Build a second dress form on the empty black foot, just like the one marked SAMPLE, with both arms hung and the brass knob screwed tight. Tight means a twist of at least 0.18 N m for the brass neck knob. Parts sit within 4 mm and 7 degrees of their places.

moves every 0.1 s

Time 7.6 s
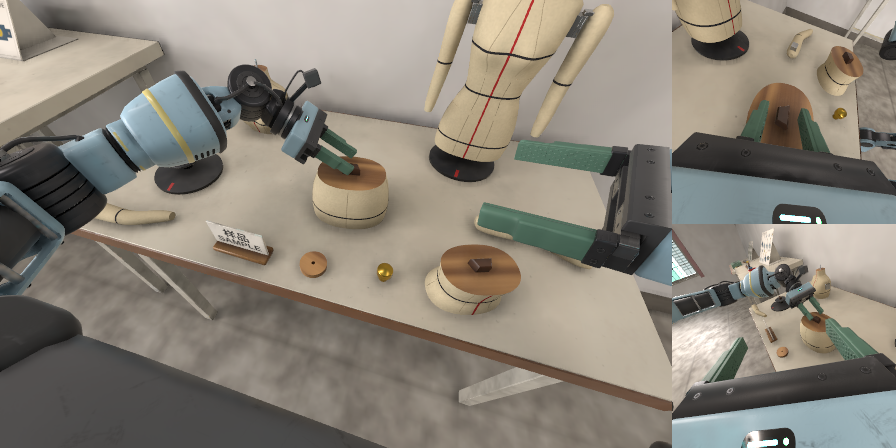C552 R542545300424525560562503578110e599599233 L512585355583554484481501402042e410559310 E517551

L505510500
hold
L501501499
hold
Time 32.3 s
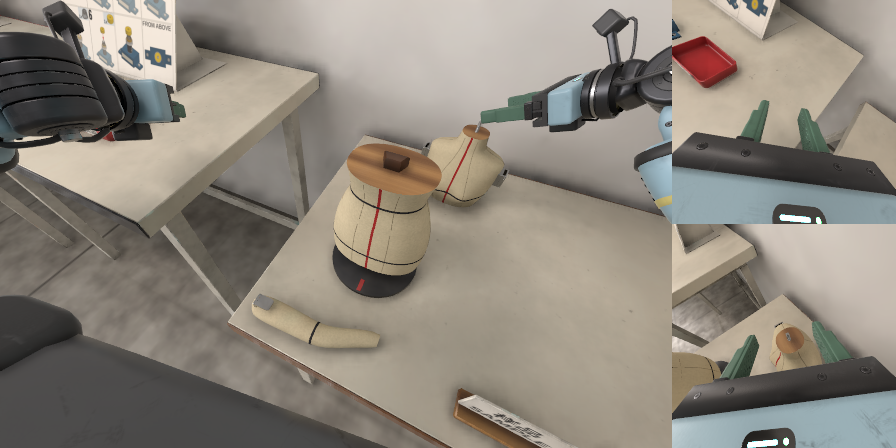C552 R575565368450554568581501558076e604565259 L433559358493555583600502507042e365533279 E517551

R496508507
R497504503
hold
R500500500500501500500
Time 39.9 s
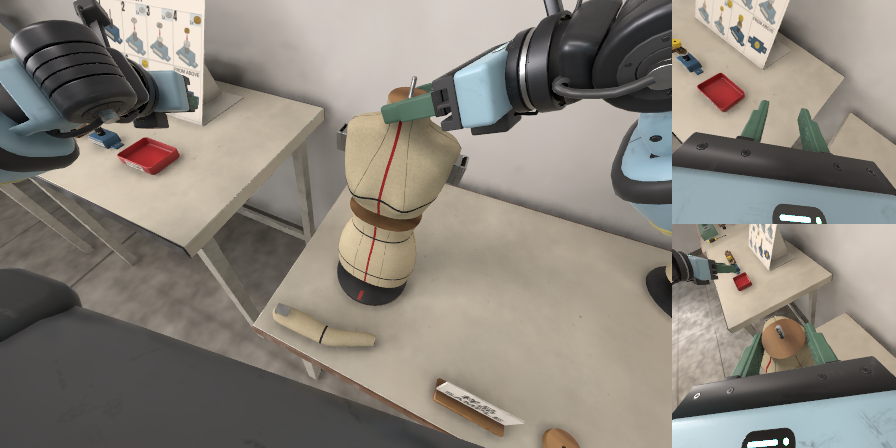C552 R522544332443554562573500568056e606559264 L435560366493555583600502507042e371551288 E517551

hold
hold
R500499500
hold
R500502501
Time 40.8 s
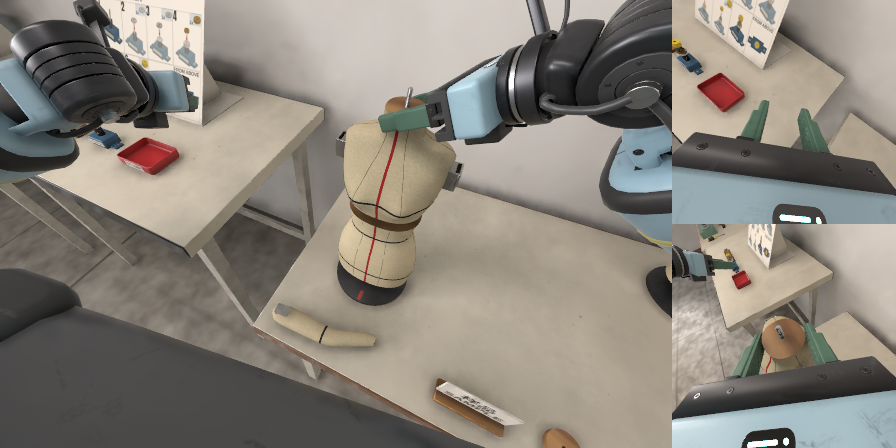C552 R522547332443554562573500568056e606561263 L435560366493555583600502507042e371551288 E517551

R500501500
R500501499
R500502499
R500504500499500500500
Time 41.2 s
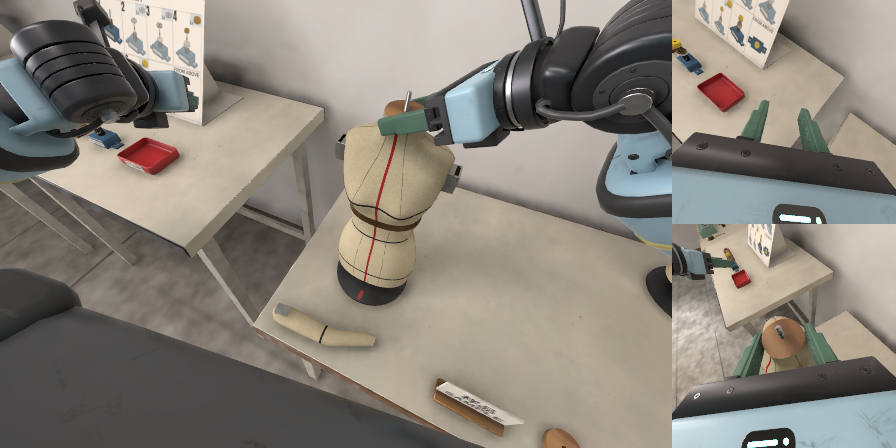C552 R522547332443554562573500568056e606562263 L435560366493555583600502507042e371551288 E517551

R500504500
R500505500
R500504499
R501504500
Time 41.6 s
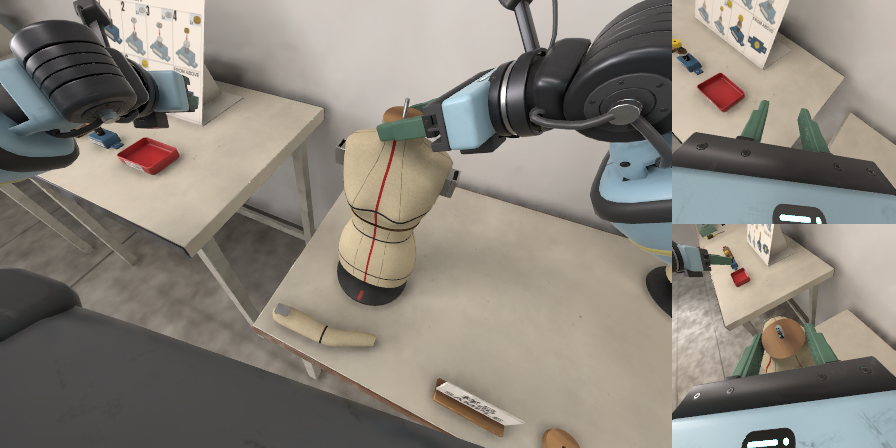C552 R522550332443554561573500568056e606563262 L435560366493555583600502507042e371551288 E517551

R501505500
R500503500
hold
R500501500
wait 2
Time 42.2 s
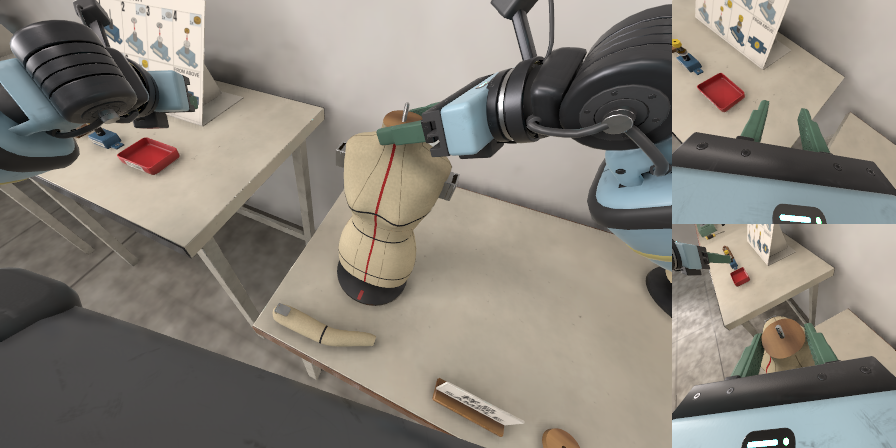C552 R522551332443554561573500568056e606564262 L435560366493555583600502507042e371551288 E517551

E490499
E465497
E432494
E402492
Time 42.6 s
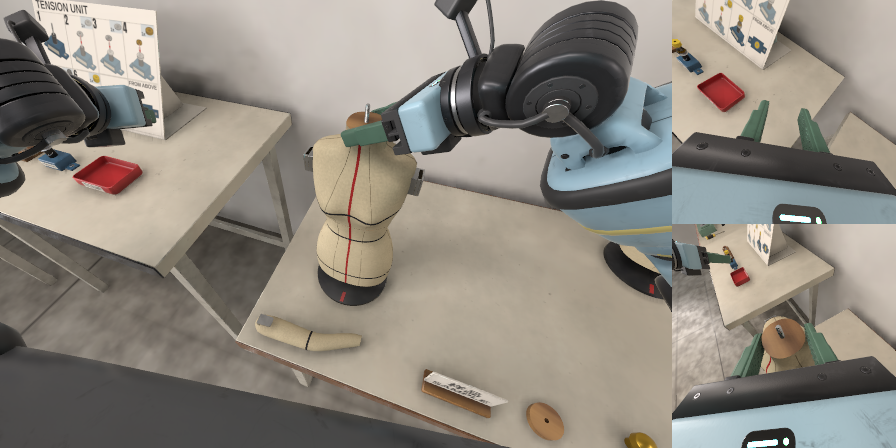C551 R505551334433554551560500580056e600564279 L413560353479555581597502524042e363551265 E507551

E386490
E389490
E411492
E445495
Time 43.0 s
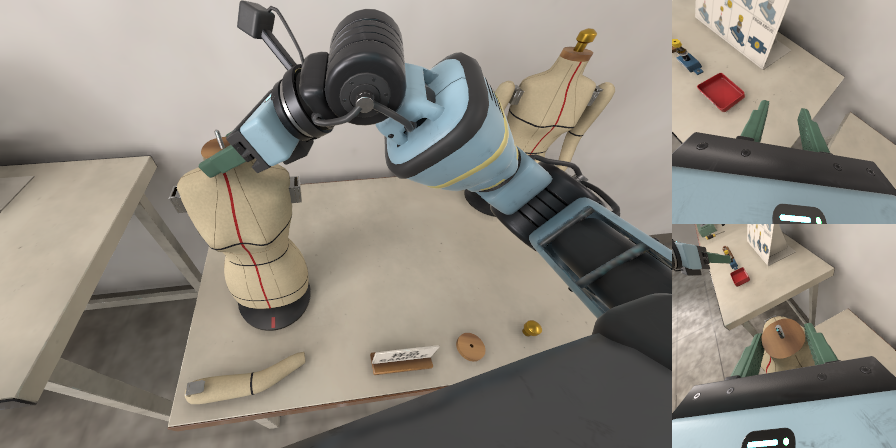C549 R459552325418554517520500598056e569565317 L369561303446555564577502563042e361552203 E481548

hold
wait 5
R500499500500500500500
hold
hold
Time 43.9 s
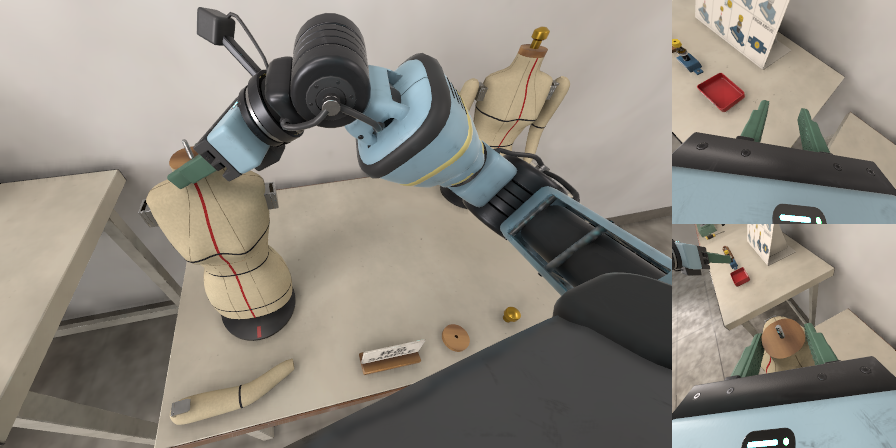C548 R454552323417554512515500599056e564565320 L365561295443555561574502568042e363552195 E478548

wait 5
R500500500500500500520
hold
hold
hold
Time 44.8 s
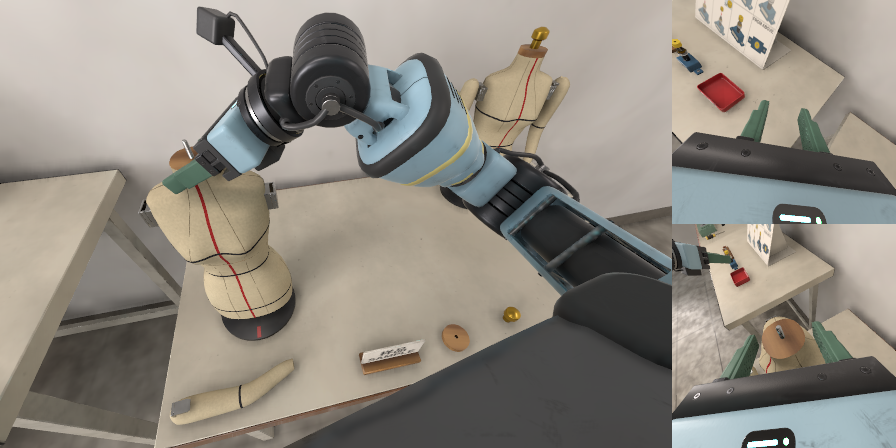C548 R454552323417554512515500599076e564565320 L365561295443555561574502568042e363552195 E478548

hold
R503497500
R506492499
R510483499
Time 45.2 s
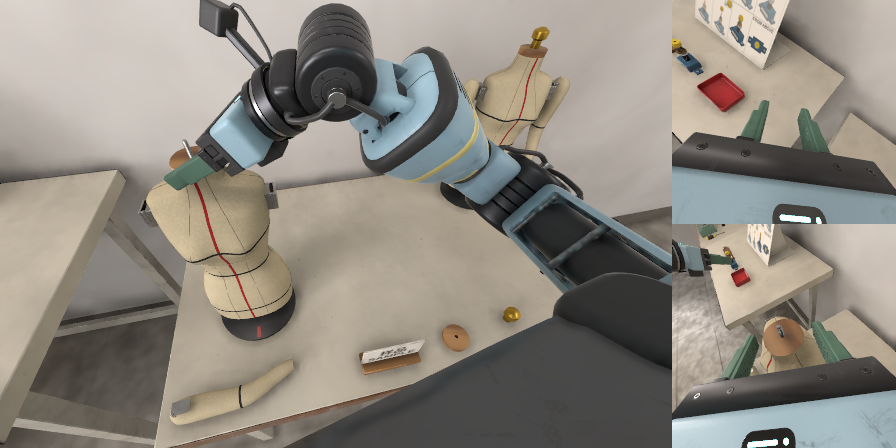C548 R455550323417554512515500599076e564564321 L365561295443555561574502568042e363552195 E478548

R514475498500500500497
R524470494500500499497
R534469491500501499500
R543472489
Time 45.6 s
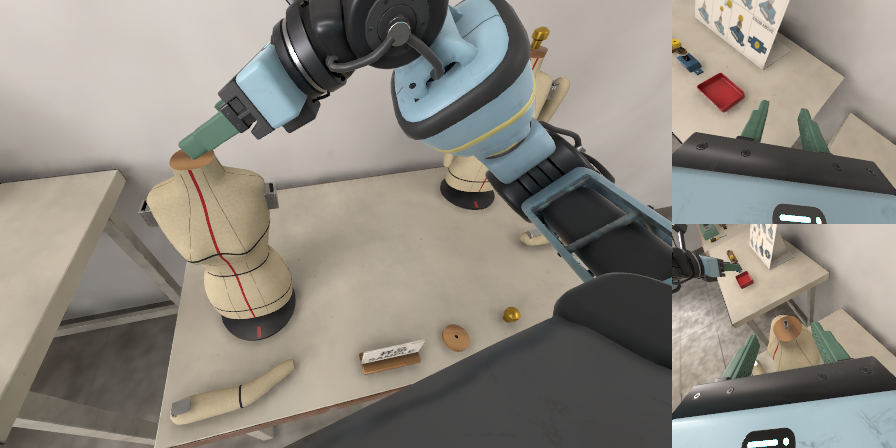C548 R465538320417554513515500599073e570557322 L365561295443555561574502568042e363552195 E478548

R548479490499502499500
R552484493
R552489497500502498500
R553494501500502498500
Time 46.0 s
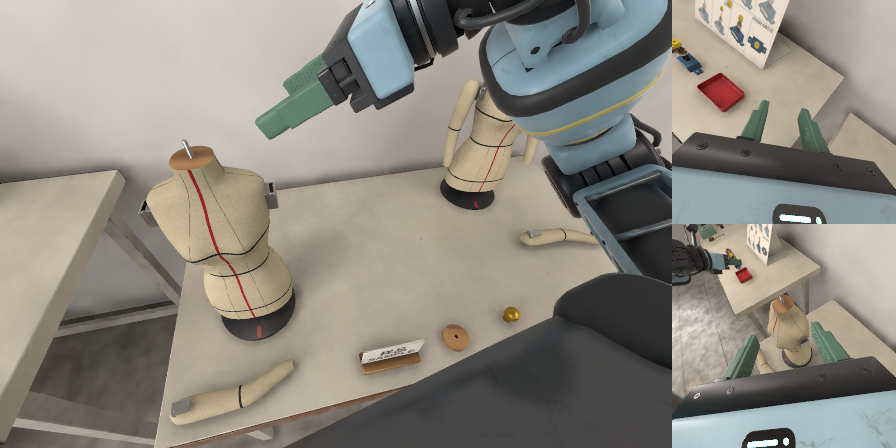C548 R489530317418556516519500598073e586554320 L365561295443555561574502568042e363552195 E478548

R554498505
R554503509499501499500
R554506511499502499500
R553510512499502499500
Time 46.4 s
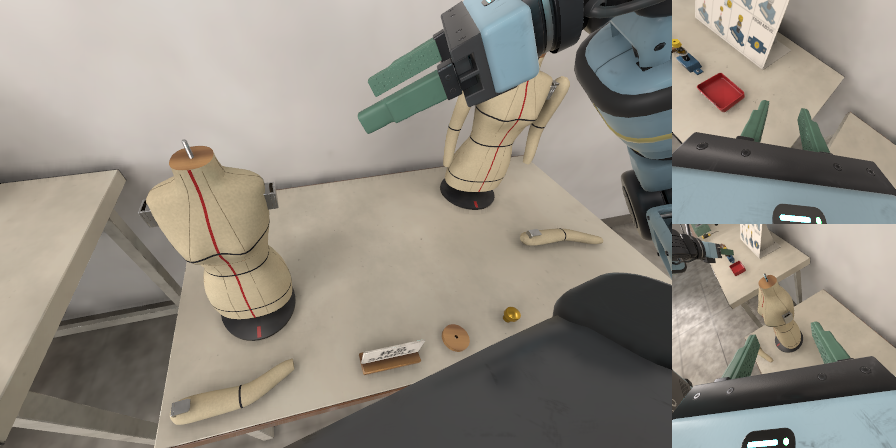C548 R512531320419557517521500598073e607555310 L365561295443555561574502568042e363552194 E478548

R551514512500502499500
R542516511500501499500
R531514508500501499500e535492465
R523512506499501499500e530486468
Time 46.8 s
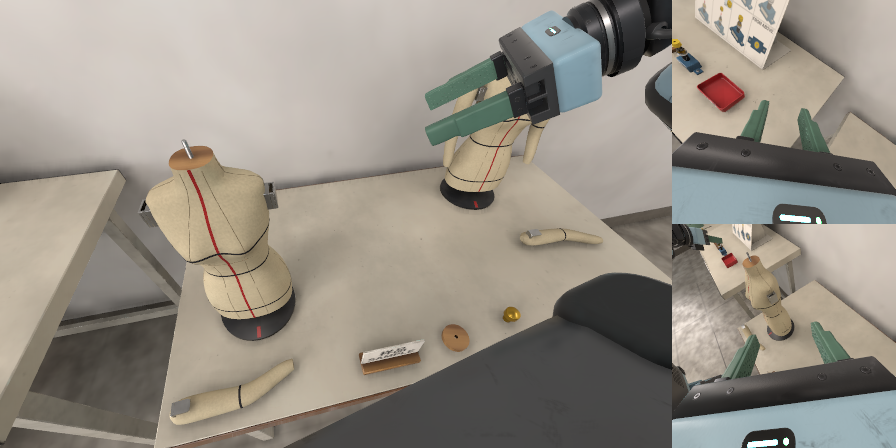C548 R529537324420557519523500597073e626555293 L365561295443555561574502568042e363552194 E478548

R522511505e524489471
R522512505500501499500e515501478
R521514505e506517486
R521515504
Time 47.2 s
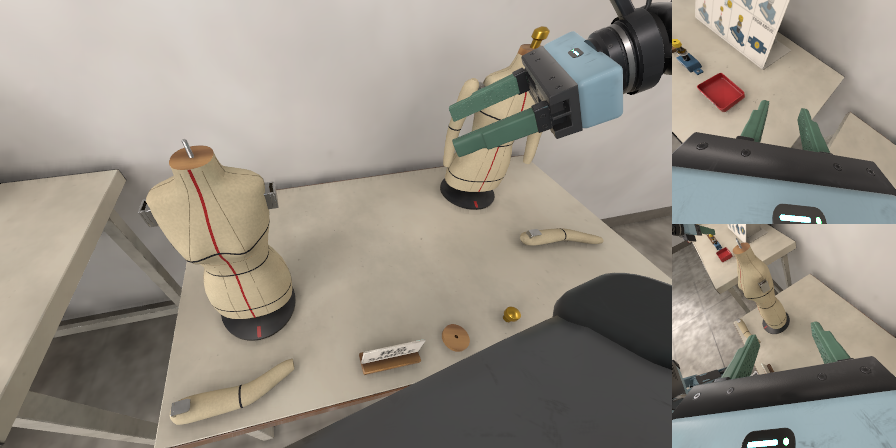C548 R537542326421558519524500597073e634556283 L365561295443555561574502568042e363552195 E478548

R521516504500501499500
R523520503
R528530502500502499500
R533540500499502499500
